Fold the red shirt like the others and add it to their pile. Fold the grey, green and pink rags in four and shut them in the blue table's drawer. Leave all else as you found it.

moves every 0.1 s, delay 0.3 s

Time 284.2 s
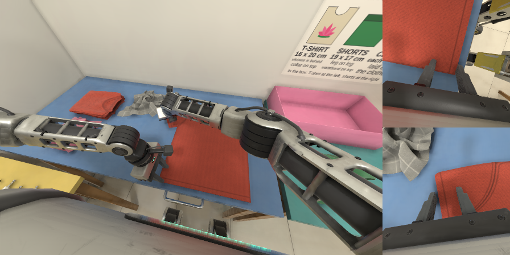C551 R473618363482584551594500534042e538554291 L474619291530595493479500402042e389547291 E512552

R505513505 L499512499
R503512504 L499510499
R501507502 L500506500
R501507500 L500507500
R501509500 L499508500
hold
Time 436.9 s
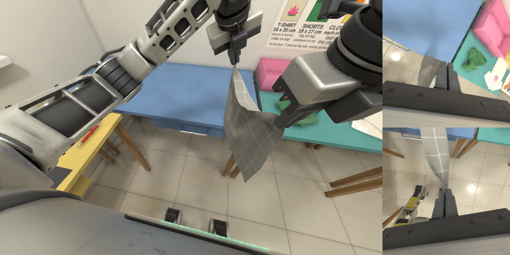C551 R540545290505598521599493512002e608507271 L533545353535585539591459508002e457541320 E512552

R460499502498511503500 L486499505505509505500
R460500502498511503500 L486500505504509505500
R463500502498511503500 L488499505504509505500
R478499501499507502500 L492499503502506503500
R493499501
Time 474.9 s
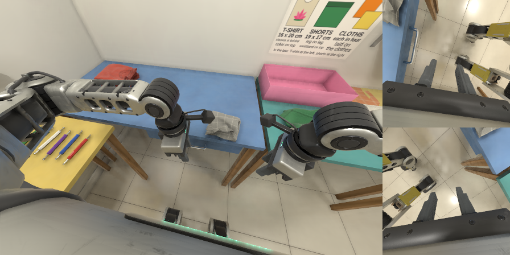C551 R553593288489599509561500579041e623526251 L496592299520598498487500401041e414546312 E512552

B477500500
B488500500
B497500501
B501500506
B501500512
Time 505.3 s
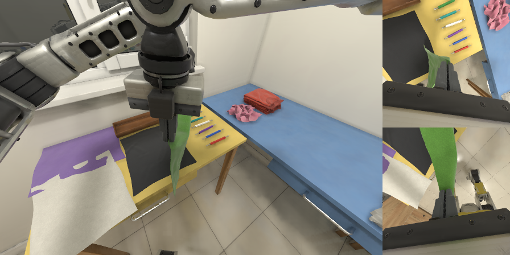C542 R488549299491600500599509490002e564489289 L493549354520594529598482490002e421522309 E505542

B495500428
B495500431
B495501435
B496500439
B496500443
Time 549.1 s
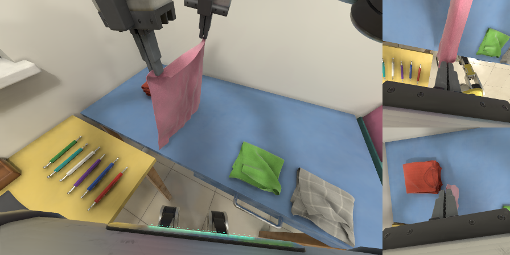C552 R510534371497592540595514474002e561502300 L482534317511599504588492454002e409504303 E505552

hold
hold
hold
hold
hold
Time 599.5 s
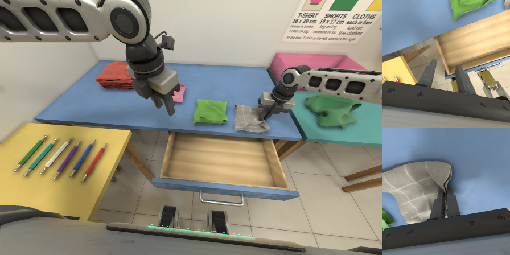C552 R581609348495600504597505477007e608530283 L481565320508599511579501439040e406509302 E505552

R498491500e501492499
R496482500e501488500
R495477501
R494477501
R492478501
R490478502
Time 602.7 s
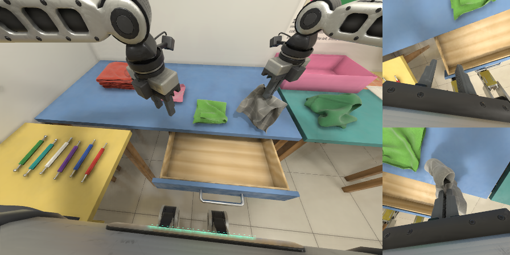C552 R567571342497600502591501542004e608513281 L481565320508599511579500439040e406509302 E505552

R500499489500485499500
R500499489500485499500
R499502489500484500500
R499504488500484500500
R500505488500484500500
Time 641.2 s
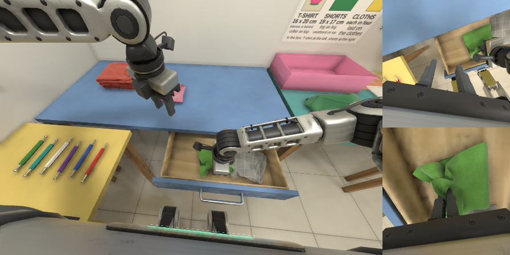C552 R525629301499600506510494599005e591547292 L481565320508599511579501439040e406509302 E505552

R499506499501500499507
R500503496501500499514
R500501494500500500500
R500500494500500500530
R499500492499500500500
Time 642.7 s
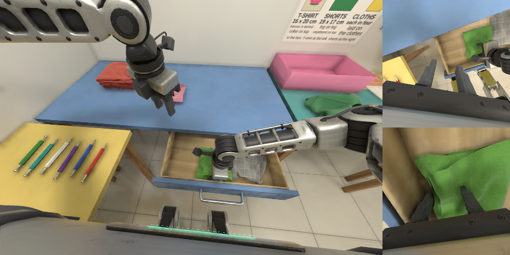C552 R524635296499600500510500599058e591550291 L481565320508599511579500439040e406509302 E505552

R509455502
R517466504
R525476507500500500500
R529480508501500500500
R528482507
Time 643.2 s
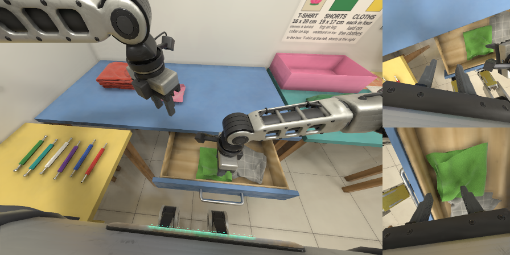C552 R526611296498600499510501599058e597537291 L481565320508599511579500439040e406509302 E505552

R517489504
R506496502
hold
hold
L497508514500506501503
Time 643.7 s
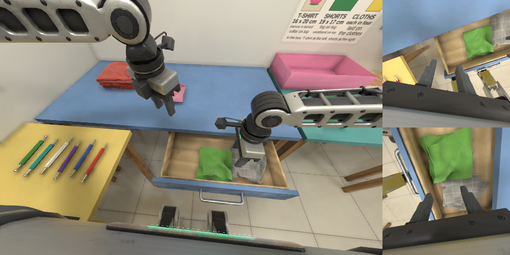C552 R539600300498600500510500599058e608530282 L481565320508599511579500439040e405509302 E505552

L495516528499513503500
L493519533499515504500
L493519532499515503500
L493519532499515503500
L494519533500515503504
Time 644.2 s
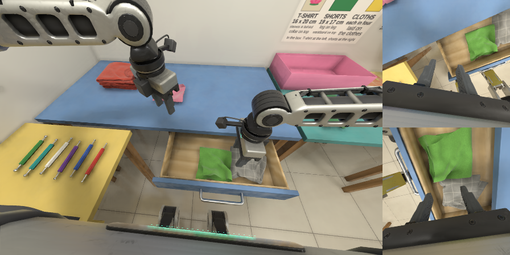C552 R539600300498600500510500599058e608530282 L480568326507599510573502432043e406511303 E505552

L494518533500515503500e513507508
L493518533500515504500
L493518533500515504500
L494518533500515503500
L494519531500515502500
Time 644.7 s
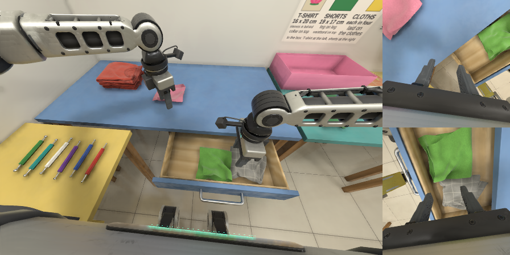C552 R539600300498600500510500600058e608530282 L477578342504600507553504415047e411517307 E505552

L494519530501515501500
L495519530502514500500
L495518530502514500500
L495518529501514500500
L495519529501514500500
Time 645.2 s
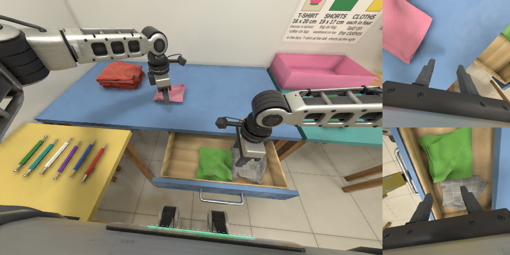C552 R539600300498600500510500600058e608530282 L473589362500600505524505403047e420524311 E505552

L496519530502515500500
L496517528502514501500
L497511517501508501500
hold
hold
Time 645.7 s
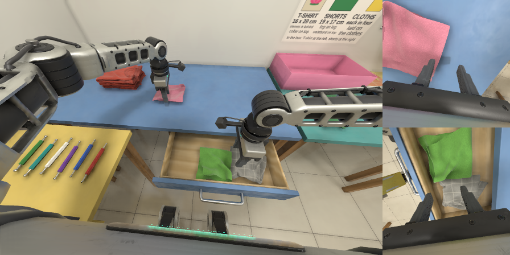C552 R539600300498600500510500600058e608530282 L470598376501600506500506400047e431532314 E505552

L501499501
hold
hold
L501513500
L502524500
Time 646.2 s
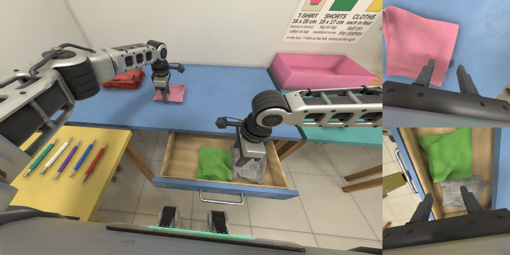C552 R539600300498600500510500600058e608530282 L469602382501600507490507401047e437535315 E505552

L501522499
L500511500500500500489
L500504503501500500500
L501503506502500500487
L501503507503500499500
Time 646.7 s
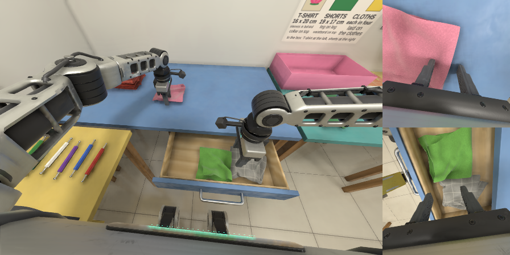C552 R539600300498600500510500599058e608530282 L470609382501600507490507401047e439539314 E505552

L500503507504500499490
L500503508505500499500e496497500
L500502506505500500491
L500502508504500500491
L500501507502500500494
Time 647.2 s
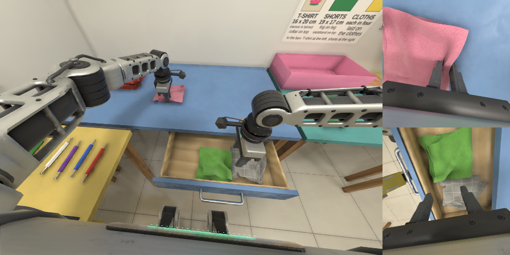C551 R539600300498600500510500599058e608530282 L471610385502599511490511401018e441539314 E505552

L500501505500500500494
L500500501499500500495
L502494494495500500495
L504488489491500500495
L504490492493500500500
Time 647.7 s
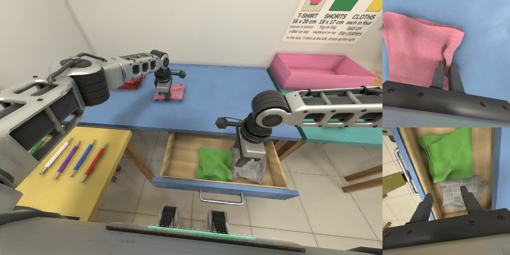C552 R539600300498600500510500599058e608530282 L471610388502599516490516402010e442539314 E505552

hold
L500499500
hold
hold
hold
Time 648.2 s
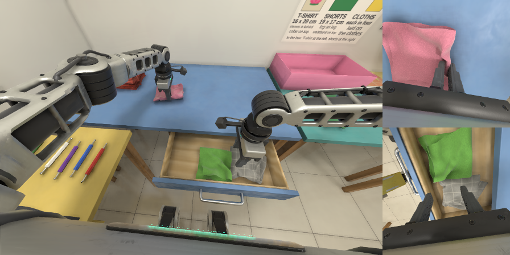C552 R539600300498600500510500600058e608530282 L472606385502600507490507401010e446538315 E505552

L516499488500506500500
L532498476500512500500
L538498471500512500500
L539499470499509499500
L539499469499505499500e502494501
L537499467500501500500e505492502
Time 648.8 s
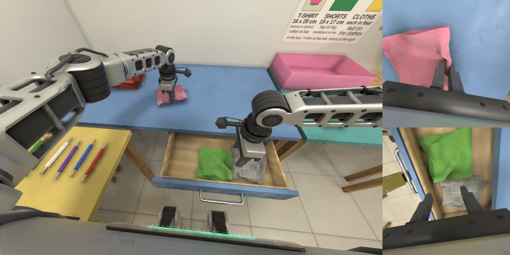C552 R539600300498600500510500600058e608530282 L477606381502600507484507402010e442536315 E505552

L533500464500496500500
L527501461499493500500
L517500459499491500500
L508499455498491500500
L499499454498493500500e483493499
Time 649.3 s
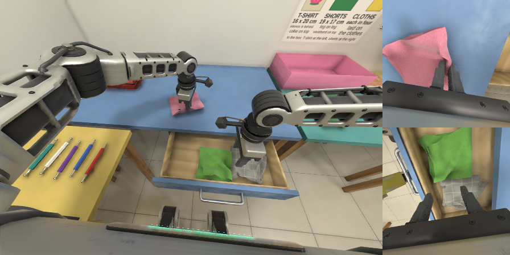C552 R539600300498600500510500599058e608530282 L499605362503600507476507403010e442533315 E505552

L494499456499495500500e481493498
L495499472499497500500e489494499
Re499498501 Le498499500
L500500500
hold
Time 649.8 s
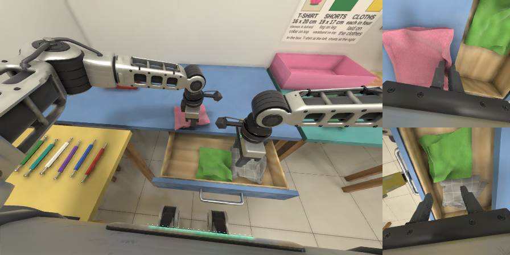C552 R539600300498600500510500600058e608530282 L502605338502600506489506401010e434531315 E505552

hold
hold
hold
L500501501
hold
hold
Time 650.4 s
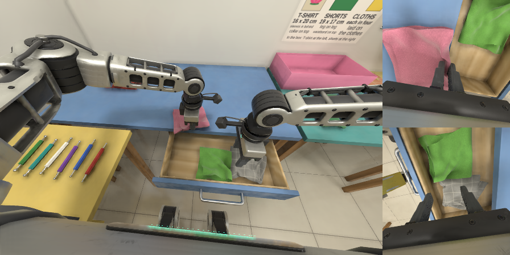C552 R539600300498600500510500600058e608529282 L502604335502600505490505401010e433530315 E505552

hold
L501502480500506500500
L502507460500511500500
L501514453500511500500
L500521456500510500500
L499527461500508500500e502513499
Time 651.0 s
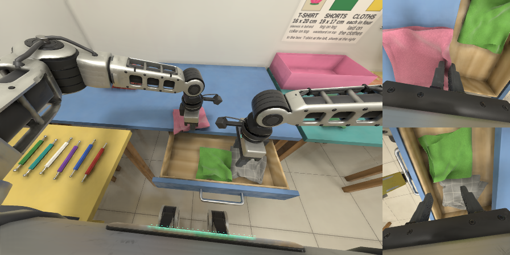C552 R539600300498600500510500599058e608529282 L502605332502600505487505401010e433530314 E505552

L497530466499505500500e504514499
L496529472
L494527477500499500500
L492524481500497500500
L491522485500496500500
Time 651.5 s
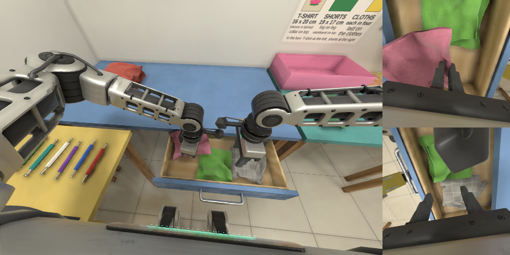C552 R539600300498600500510500600058e608529282 L502616312503600505471506404010e433536314 E505552

L493513492500497500500
L498504498
hold
L500500500
hold
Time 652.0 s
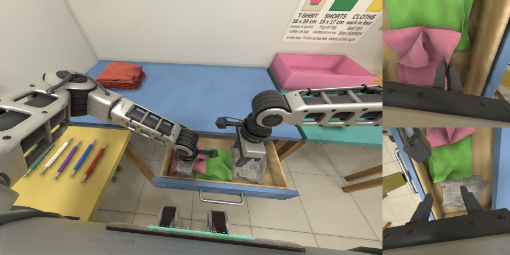C552 R539600300498600500510500600058e608529282 L498629301503600505474505403007e432544312 E505552

hold
L499505501499500500500
L498512502
L497515502499500501500
L499513502499500501514
L500509499
L499504495500500501515
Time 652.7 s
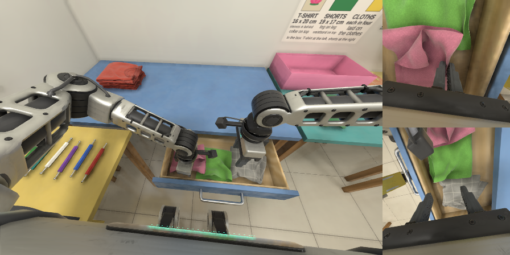C552 R539600300498600500510500599058e608529282 L497632301503600504475504403007e432546312 E505552

L498501494
L498500495499500500508
L498500495498500500500
L499499495498500500500
L500492497500502500500
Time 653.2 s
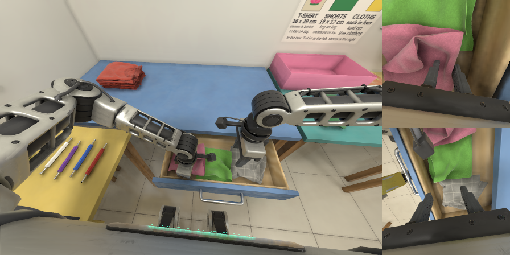C552 R539600300498600500510500599058e608529282 L496636300501600503474503403028e433548311 E505552

L501480500503506499500
L501480502504506498500e497483504
L500491501502503499497e499491502
hold
hold
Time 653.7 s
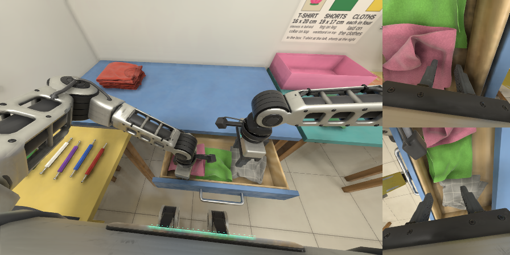C552 R539600300498600500510500600058e608529282 L496633298502600502472502404036e431546312 E505552

hold
hold
L503502504503506499491
L505503509506513498482
L505504511507515498500
L505505510506514498500
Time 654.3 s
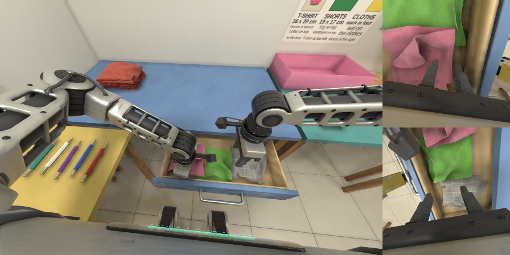C552 R539600300498600500510500599058e608529282 L496630298503600504468505405033e431544312 E505552

L503510506504510499500
L501515503501506500514
L502511503500503500500
L503503505500501500521
L504499507
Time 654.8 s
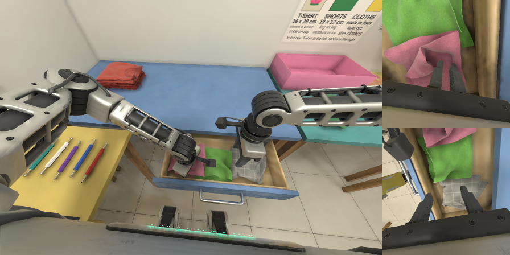C552 R539600300498600500510500600058e608529282 L498633303508599513447515416015e433544313 E505552

L504500507500500500514
L505499508
L505500507500500500516
L505499508
L505499507500499499516
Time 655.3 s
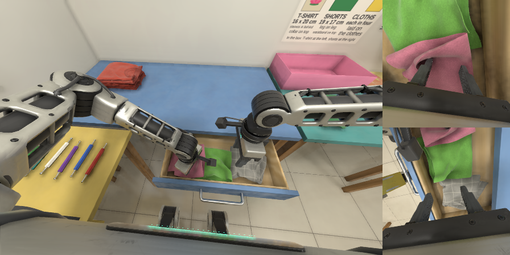C552 R539600300498600500510500600058e608529282 L500635306508599513445515418058e435545313 E505552

L505499508
L505500507501500500516
L505499508
L505498507
L504490508
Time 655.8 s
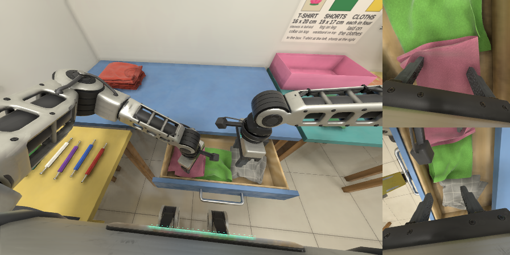C552 R539600300498600500510500600058e608529282 L503634310509599512446515417090e436544313 E505552

L503482506e500486503
L500476502499497500500e497483503
L498473498499494500500e495484502
L496472497499493501500e494483502
L496473497499493501481
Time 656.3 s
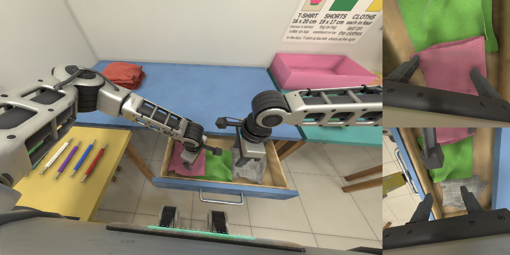C552 R539600300498600500510500600058e608529282 L505630313509599513445516418106e438541314 E505552

L493472498498491501500
L489470499497488501474
L488470499496487501500
L489470499496487502481
L489470499496487502500
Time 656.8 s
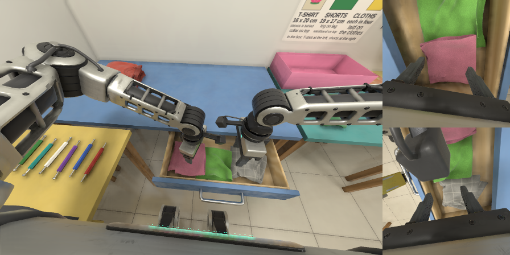C552 R539599300498600500510500599058e608528282 L503614312506599512457513411087e434531315 E505552

L490472498496488501500
L493483499
L498495500499498500500
hold
hold
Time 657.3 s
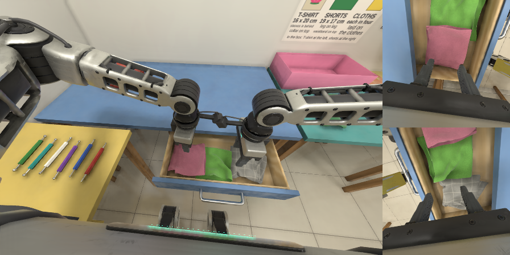C552 R539599300498600500510500599058e608528282 L497597312501600506480506402050e427523313 E505552

R504503504502506503500
R508506508504513506497
R509507509504516507500
R509507509504516508500
R509507510504516508500
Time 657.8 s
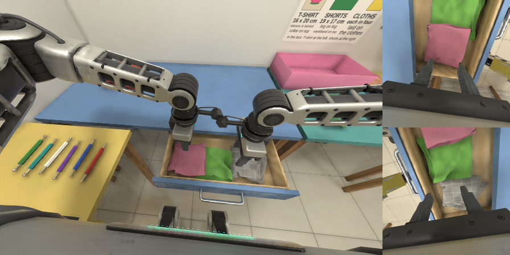C552 R540600300497600501513499599058e610529281 L496596312501600505482505402050e426522313 E505552

R509507509503516507500
R509506510503516507500
R510506510504516508497
R510506510504516508497
R510507510504515507500e507502485
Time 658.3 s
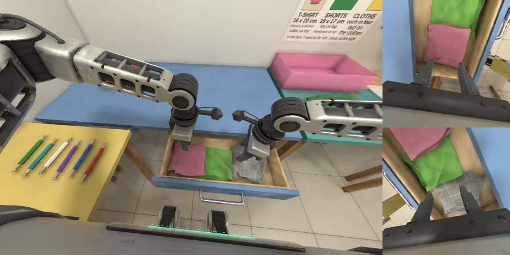C552 R544603305485598510540496592055e617532271 L496596312501600505482505402050e426522313 E505552

R510507510504515507500e506501486
R509507509504515507500
R508509509504515506500
R506511511506513505500
R504512511506512504500
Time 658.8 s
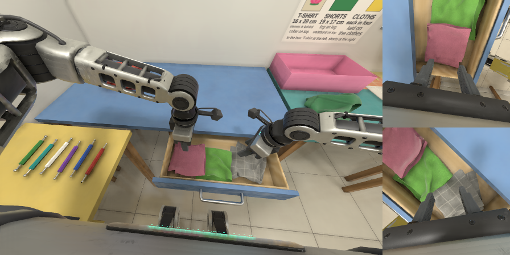C552 R550608311476594524568498573052e622535261 L496597312501600505482505402050e426523313 E505552

R504512510506512503500
R504512510506513503500
R505513509506513504500
R505513510506512504500
R505513510506512503500
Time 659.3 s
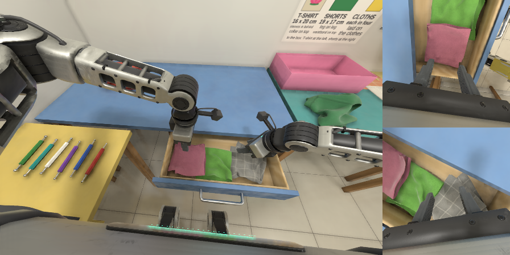C552 R553614316476589539584499554052e623539257 L496597312501600505482505402050e426523313 E505552

R503517511505510503500
R502522513505507502500
R501524513505506501500
R500522512504505501500
R500514507503503501500
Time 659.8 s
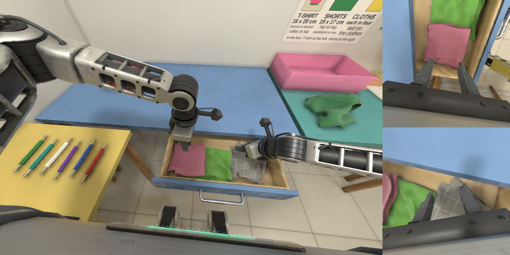C552 R556622322481582553594500533052e621547257 L496597312501600505482505402050e426523313 E505552

hold
hold
hold
R501502500500504500500e498501503
R503505500500508500503
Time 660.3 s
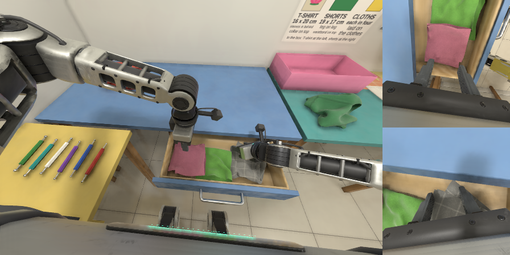C552 R556631327484579560596500527052e618554258 L496597312501600505482505402050e426523313 E505552

R503507499500509500500
R503508499500509500500
R502507500500506500500
R501507500
hold
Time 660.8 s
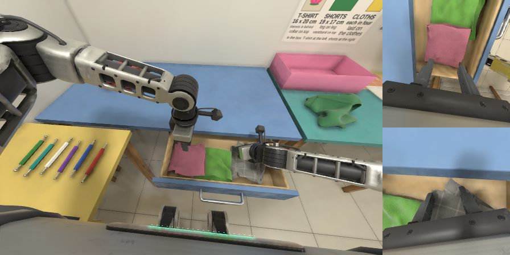C552 R557633327489578561598500518052e617556259 L496597312501600505482505402050e426523313 E505552

R500502500500501500496
R501502501499507500500
R503502502499513500497
R503502503500516499500 L500500500
R503502503500516499497
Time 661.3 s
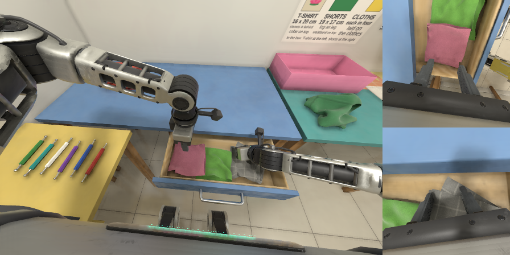C552 R557635327492578562599500512051e616558259 L496597312501600505482505402050e426523313 E505552

R504502503499515500500
R504502503499515500497e491507508
R503502502500514499500e490507509
R503502502500514499500
R504502502499514499500
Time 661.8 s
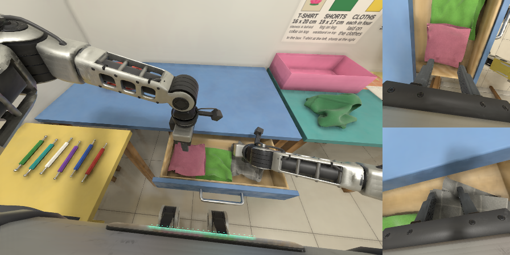C552 R559635328508579561599501485045e612563261 L496597312501600505482505402050e426523313 E505552

R504502502499513500500
R502502501500509500500
R501500499
R501492497
R500484495
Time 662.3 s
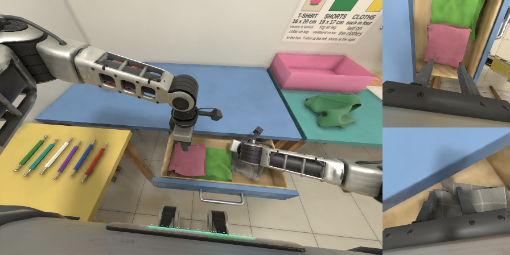C552 R560635330524579557592501461042e607567265 L496597312501600505482505402050e426523313 E505552

R500487497
R500495499
hold
hold
R498490492498496500500 L486493499499495501500
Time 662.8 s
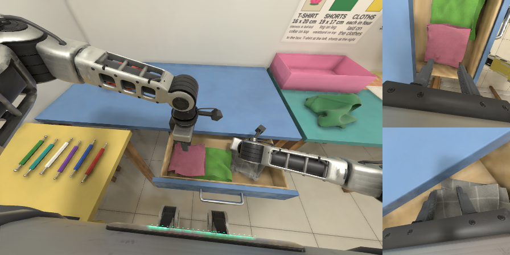C552 R560630328526579556591500458042e607567265 L496597312501600505482505402050e426523313 E505552

R495481483496493501500 L472486499498490501500
R495477480496492502500 L467482499498489500500e466488487
R495478481495491502497 L467483499498489500500e468489485
R495480483494489501500 L468483500498488500500e468491483
R494483484493488500497 L470484499497489500500e469493482
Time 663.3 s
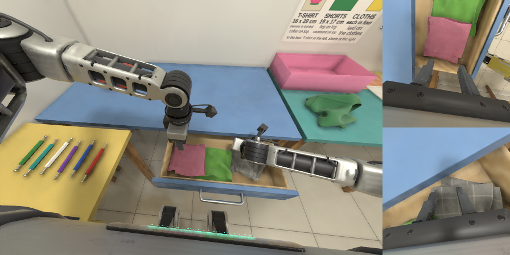C552 R559626324522580555593500463042e610564264 L490594312500600504489504401050e420521311 E505552

R494485485492487501500e510483497 L481491499498494500500
R494485485491486501497e509482498 L494497500
R494485485492486501500e508483497 L500500500500500501500
R494485485492487501497
R495485485492487500500
